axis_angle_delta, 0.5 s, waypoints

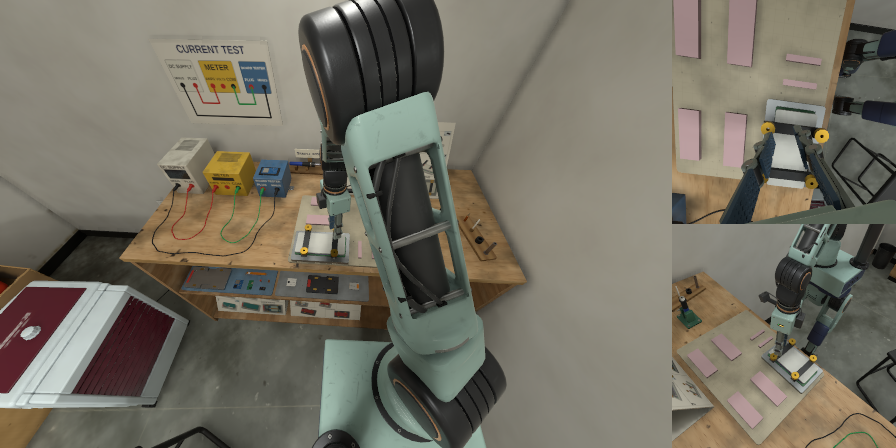R 454 161 99, 0 0 -100, -93 -37 0, 34. Base. Camera -4 138 692, 63 3 -78, 4 -100 0

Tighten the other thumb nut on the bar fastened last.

position: 2.8 -0.1 -2.3; rotation: 0.00 -0.08 1.00 7.8
